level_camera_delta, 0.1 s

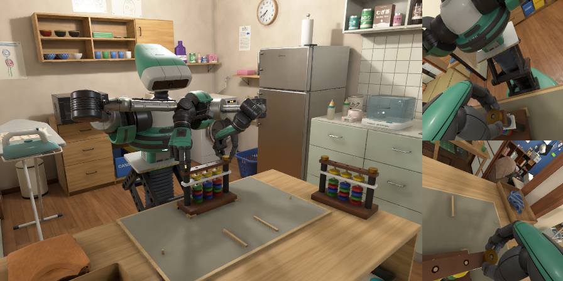R -94 372 992, 1 100 0, -2 0 -100, 20, tips 16 30 124, 24 64 125, 6 66 125, -10 42 56, -22 41 51. L 54 371 1097, -1 100 0, 84 1 -54, 20, tips 16 -30 124, 24 -64 125, 6 -67 125, -10 -43 56, -22 -41 51. Base. Camera 557, 0 27 96, 100 2 0

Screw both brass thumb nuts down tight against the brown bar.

R499499500500500500485t501514495i498493497m500491497r500500500l500500500 L499500499500500500486t499486496i498509497m500507498r500500500l500499500 B500500500
